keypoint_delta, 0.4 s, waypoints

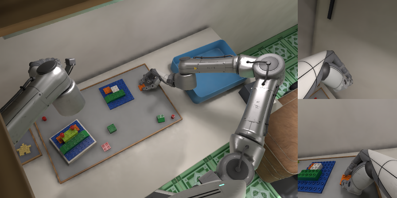R 93 1037 632, -66 70 -26, -37 1 93, 5, tips 16 35 133, 17 65 135, 7 48 75, -11 44 67. L -234 686 489, 8 57 82, 99 0 -10, 0, tips 17 -42 133, 19 -56 135, 7 -47 74, -11 -45 66. Camera 1065, 10 88 47, 99 -12 0

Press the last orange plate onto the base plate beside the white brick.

R499492500499500505503500495t500509497i501490496m500500496r500501496 L500500500t501497499i500504499m500500500r500501501
